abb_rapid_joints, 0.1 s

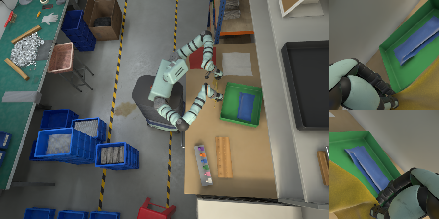R joints 136 65 -81 109 117 -93 93, 549 -80 200, 0 0 -100, 98 19 0, 0, tips 15 30 103, 18 42 103, 3 37 105. L joints 137 64 -79 115 126 -116 129, 518 101 202, 0 0 -100, -98 -19 0, 0, tips 15 -30 104, 18 -41 105, 4 -34 104. Torso joints 93. Base. Camera 503 -732 1592, -22 32 -92, 95 28 -13
T_ROB_R: MoveAbsJ [136.2,65.4,-81.3,109.0,117.1,-93.2,93.1], vmax, fine, tool0;
T_ROB_R: g_MoveTo 0.0;
T_ROB_R: Set_thumb [15.0,30.1,102.9];
T_ROB_R: Set_index [17.7,42.3,103.2];
T_ROB_R: Set_middle [3.3,37.4,104.7];
T_ROB_L: MoveAbsJ [137.5,64.2,-78.6,114.7,126.1,-115.9,128.9], vmax, fine, tool0;
T_ROB_L: g_MoveTo 0.0;
T_ROB_L: Set_thumb [14.9,-29.8,104.2];
T_ROB_L: Set_index [17.7,-41.1,104.7];
T_ROB_L: Set_middle [3.8,-34.1,103.6];
Set_torso [93.3];
Set_base [0.0,0.0,0.0];

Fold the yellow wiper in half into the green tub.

T_ROB_R: MoveAbsJ [136.4,65.4,-81.3,109.1,117.2,-93.4,93.3], vmax, fine, tool0;
T_ROB_R: Set_thumb [16.5,56.6,89.5];
T_ROB_R: Set_index [16.7,27.5,95.0];
T_ROB_R: Set_middle [4.7,27.1,98.3];
T_ROB_L: MoveAbsJ [137.6,64.4,-78.6,114.9,126.3,-115.9,129.0], vmax, fine, tool0;
T_ROB_L: Set_thumb [17.4,-60.9,88.0];
T_ROB_L: Set_index [15.4,-21.5,93.5];
T_ROB_L: Set_middle [4.8,-27.1,98.3];
Set_base [0.1,-0.1,0.0];
